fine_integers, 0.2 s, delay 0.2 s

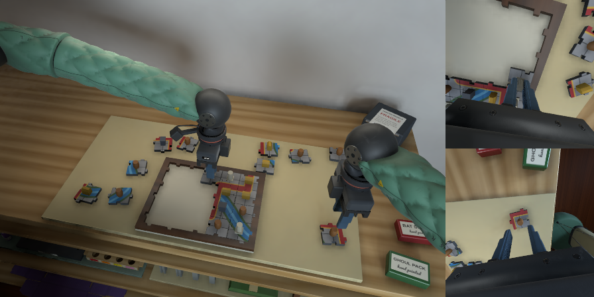R 573 -456 96, 0 0 -100, -98 -21 0, 34. L 660 -134 47, 0 1 -100, 100 6 0, 13. Camera 77 -316 733, 69 18 -70, 27 -96 2
57343,-45633,9642,-24462,19700,-23,3354,65960,-13423,4664,-21478,-22876,-56,1254

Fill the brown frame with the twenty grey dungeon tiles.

57337,-45650,9642,-24458,19706,-22,3354,66009,-13408,4619,-21472,-22881,-39,2754
